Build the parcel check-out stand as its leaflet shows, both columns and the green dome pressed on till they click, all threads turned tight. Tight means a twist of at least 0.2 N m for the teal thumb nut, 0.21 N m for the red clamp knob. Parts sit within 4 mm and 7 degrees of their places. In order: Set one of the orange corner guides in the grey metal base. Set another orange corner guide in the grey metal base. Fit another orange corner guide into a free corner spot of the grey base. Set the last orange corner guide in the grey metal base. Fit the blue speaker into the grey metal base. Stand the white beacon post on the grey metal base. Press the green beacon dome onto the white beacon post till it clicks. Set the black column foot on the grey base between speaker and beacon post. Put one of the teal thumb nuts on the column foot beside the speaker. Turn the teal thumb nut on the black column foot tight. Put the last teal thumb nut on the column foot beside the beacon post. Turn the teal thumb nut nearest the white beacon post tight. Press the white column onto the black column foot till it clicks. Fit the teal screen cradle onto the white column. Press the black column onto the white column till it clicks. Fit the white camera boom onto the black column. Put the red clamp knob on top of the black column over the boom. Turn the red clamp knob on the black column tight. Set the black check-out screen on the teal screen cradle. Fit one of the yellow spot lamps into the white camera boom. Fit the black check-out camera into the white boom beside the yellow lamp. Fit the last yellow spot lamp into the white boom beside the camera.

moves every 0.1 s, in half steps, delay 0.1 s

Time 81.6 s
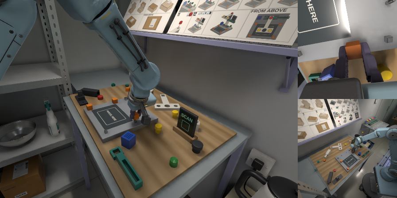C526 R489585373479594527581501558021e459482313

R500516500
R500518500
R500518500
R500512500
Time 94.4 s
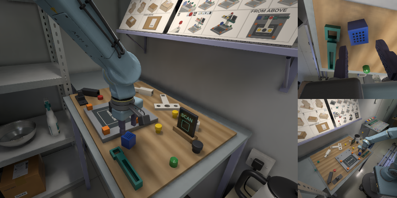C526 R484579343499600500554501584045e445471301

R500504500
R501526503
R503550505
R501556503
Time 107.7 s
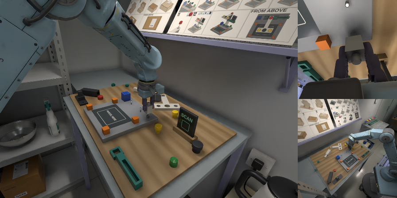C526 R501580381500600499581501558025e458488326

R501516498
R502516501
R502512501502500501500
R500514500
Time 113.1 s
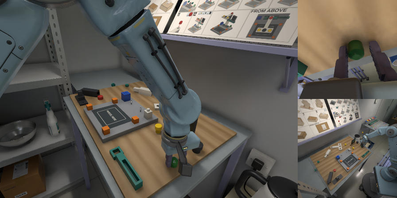C526 R521596327499600500594501535035e471484303

hold
hold
hold
hold
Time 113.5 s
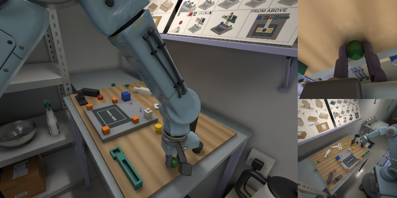C526 R521596327499600499594501535025e470484304

hold
hold
hold
R500492500
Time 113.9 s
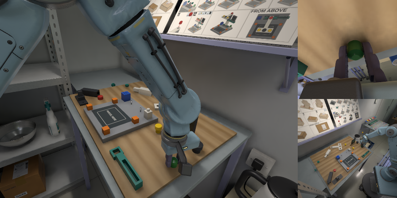C526 R521596327499600499594501535025e470484304

R499484504
R493474521500498500500
R484466541500494500500
R474462567500490500500
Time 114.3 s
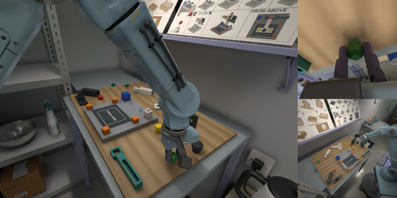C526 R520591330499600499593501536025e468483304

R466462590500486500500
R463466606500486500500
R458466615500484500500
R457468618500484500500
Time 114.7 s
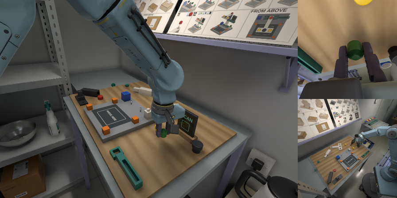C526 R513583350500600499589501545025e462482310

R458468615502484501500
R461470605502484501500
R466474590500488500500
R477482564500492500500
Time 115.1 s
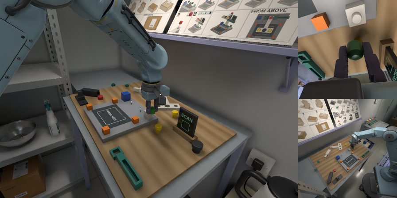C526 R504577374500600499583501555025e458484319

R488490538500494500500
R494494517
R498498506
hold
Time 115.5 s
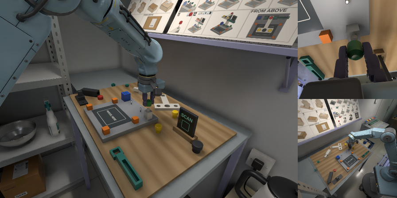C526 R501575382500600499581501558025e457486324

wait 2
R500504500
R500510500
R500512500498500499500
R500512500497500497500
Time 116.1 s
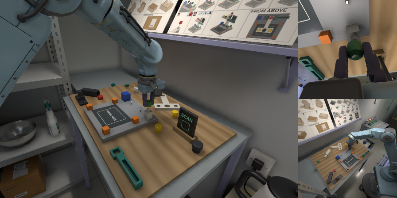C526 R501576382500600499581501558025e457486324

R500512500
R500512500498500499500
R503512499498500499500
R500512500
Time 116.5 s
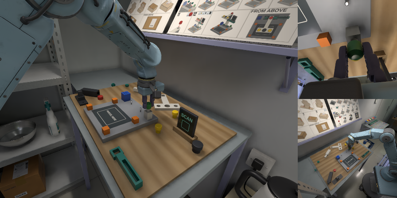C526 R501578382501600497581501558025e457487326

R500512500
R500512500
R500510500
R498510499
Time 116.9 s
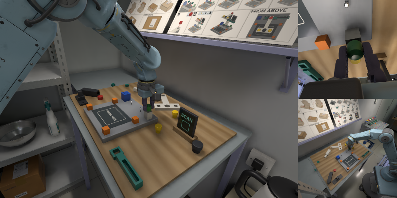C526 R502580382501600497581501558025e458488327

R499512497
R499516497497500501500
R499522497497500503500
R499526497
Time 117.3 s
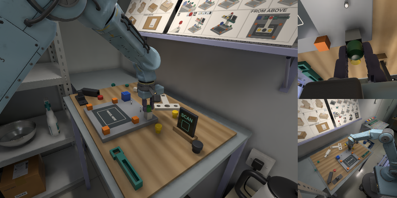C526 R502581381502600498581500558025e458488327

R497530497494500504500
hold
hold
hold
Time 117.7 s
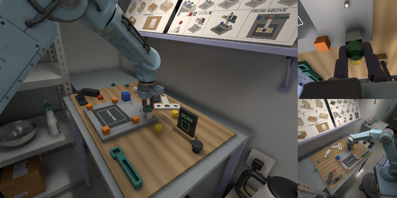C526 R502582381502600497581500558025e458489327

R499514497499500502500
R500504500500500500500
R500502500
R500502500500500500510
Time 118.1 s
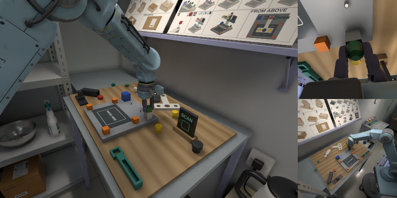C526 R502582381502600497581500558025e458488327

R500502500500500500505
hold
hold
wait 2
R498500499e494498504
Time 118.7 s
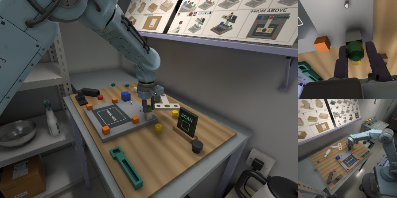C526 R501582381502600497581500558030e458489327

Re492498504
R498494499
R499486497
R500472500
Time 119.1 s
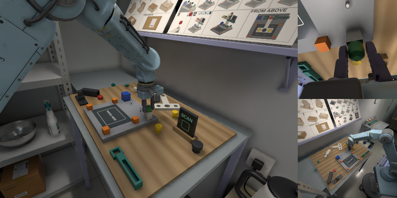C526 R501582381502600497581500558030e457488327

R497462501
R492456504
R480454508
R460464520
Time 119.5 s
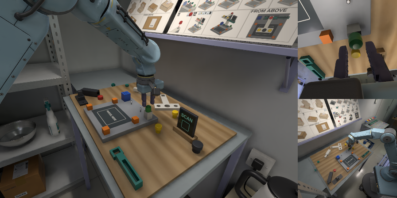C526 R501574381502600497581500558030e455486325

R439480531
R417494540
R403502546501500503500
R393508551
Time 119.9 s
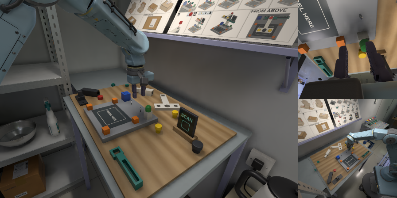C526 R488569388502600497581500558030e448483326

R393510551
R395508552
R395508552502500501500
R393508551
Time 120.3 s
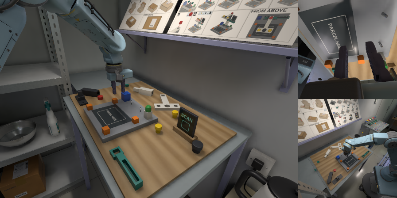C526 R465570399501600497581500558030e439483331

R391510550
R393508549501500503500
R395508550
R395508550
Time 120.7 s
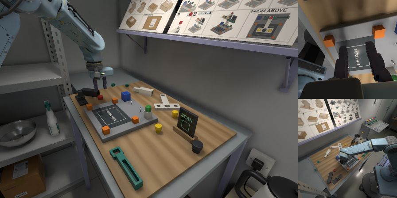C526 R442572410501600498582500558030e430486338

R395508552
R407508545
R422508538
R445504526502500501500
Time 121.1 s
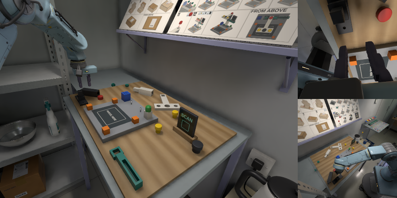C526 R422573420500600499581500558030e420491346

R465502516
hold
R497502503
R500500500
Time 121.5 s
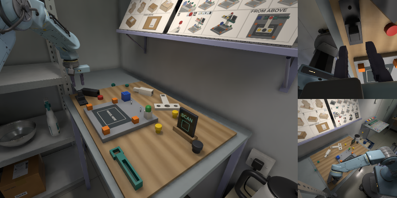C526 R412574425500600499582500558030e416494349

hold
R500504500
R502526501
R504550501
R503556503
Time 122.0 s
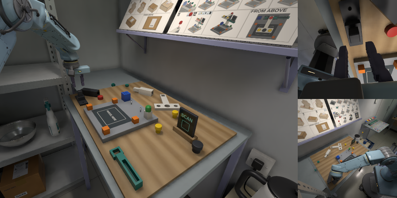C526 R412577425500600499581500558030e416495349

R502550501
R502534501
R504520501
R504510501
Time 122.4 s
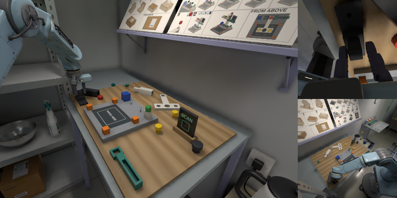C526 R412587425500600499581500558030e417499353

R502502501
hold
R500498500500500500471
R500500500
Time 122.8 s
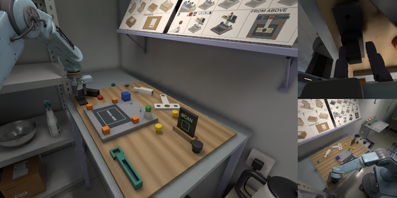C526 R413588425500600499581500558030e417499353

hold
hold
hold
hold
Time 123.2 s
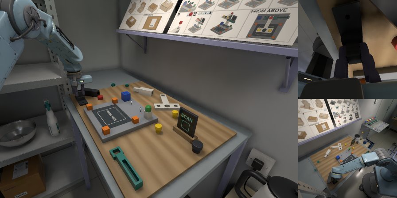C526 R413588425500600499581500558020e417499353

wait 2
R500494500
R500486500
R500470500
R503460499
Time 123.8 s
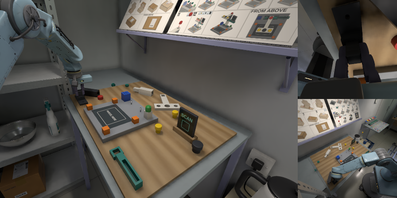C526 R413587425500600499582500558019e417499353

R514450496
R528446492
R551452485
R573458478
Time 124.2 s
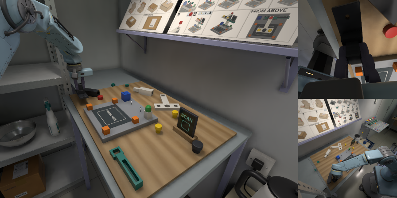C526 R416577425500600499582500558019e418495349

R595464468
R601472462
R602484453
R598496444
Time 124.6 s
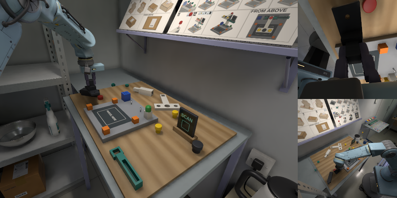C526 R434570418500600499582500558019e427489342

R595506436
R594512432
R591514433
R590514443
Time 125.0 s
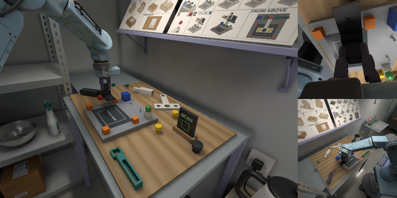C526 R455571405500600499582501558019e436484333

R593512467
R595508493
R587504516
R572500530
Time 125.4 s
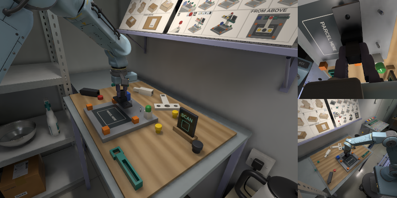C526 R475573397500600499582501558019e445485331

R550500527
R532500517
R514498509
hold
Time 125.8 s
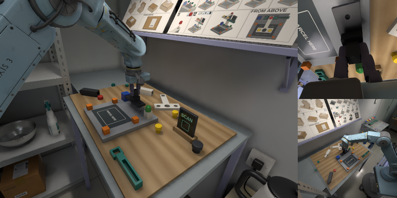C526 R487574402500600499581501558019e452491335

hold
hold
hold
R498504499
R500508500
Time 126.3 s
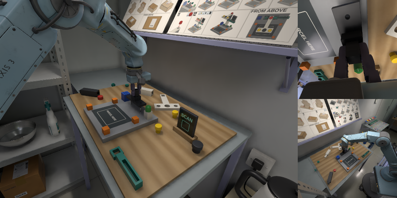C526 R488574402500600499582501558019e452492336

R500510500
R500510500
R498510499
R500510500
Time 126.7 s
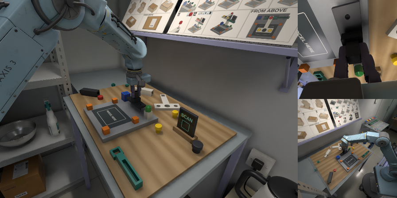C526 R488576402500600499582501558019e452492336

R500510500
R500510500
R500510500
R500510500
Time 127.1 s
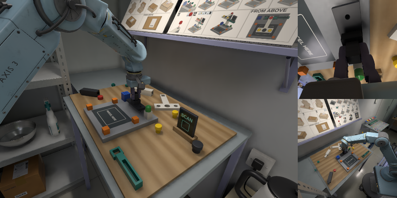C526 R488579402500600499581501558019e453493337

R501510498
R501510498
R500510500
R500512500500498500500
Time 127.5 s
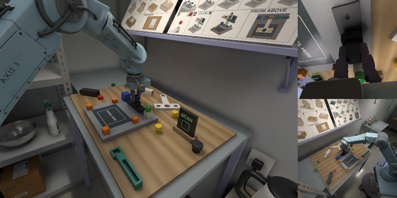C526 R488581402500600499581501558019e453494337

R500512500
R500508500
R500504500
hold
hold
R500500500
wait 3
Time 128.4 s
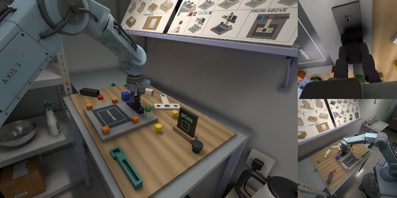C526 R488583402500600499581501559019e454494338

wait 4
R500500500500500500510
hold
hold
hold
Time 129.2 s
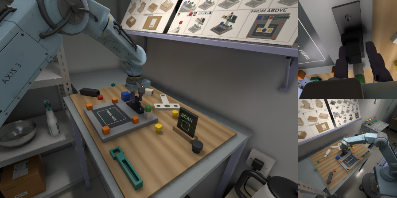C526 R488583402500600499581501559030e454494338

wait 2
R497500497
R493500496
R495494496
R498488499
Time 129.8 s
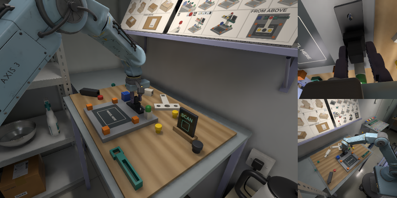C526 R487582401500600499581501559030e453494337

R500474500
R500460500
R499450504500496500500
R498452512503492499500
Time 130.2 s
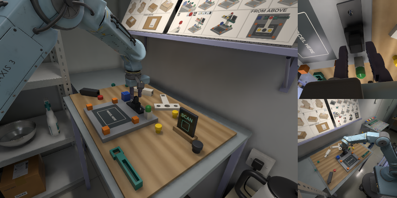C526 R487576401500600499581501559030e452492336

R494468530508480494500
R490482549511466491506
R486500569515450486500
R483516583517440480500
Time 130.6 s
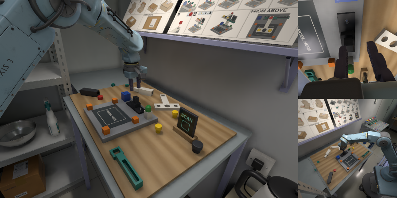C526 R485570409504600506568493573035e451491336

R482524593519436475500
R481526595518436472500
R481524595514434469500
R481524597514434465500
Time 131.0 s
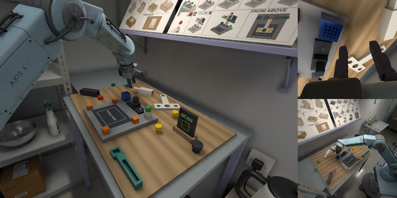C526 R481575429515596523524474594036e450497343

R479524596512436462500
R480524594511440461500
R481524597508440456500
R481526597507440454500
